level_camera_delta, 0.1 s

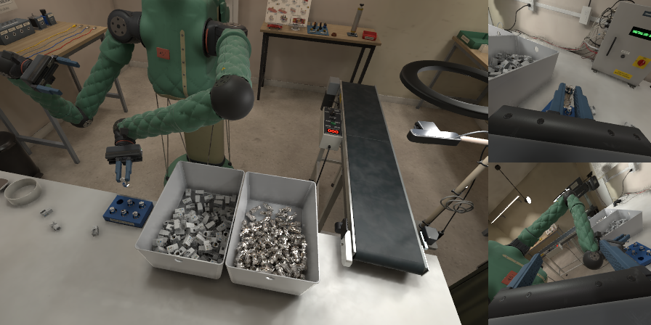R -577 432 818, 97 7 -21, -22 39 -89, 110. L -372 659 579, 20 23 -95, -98 0 -20, 17. Base. Camera 822, 3 70 71, 100 -5 0

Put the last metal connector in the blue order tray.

R501500500500500500500 L468529504490501498483 B500500500
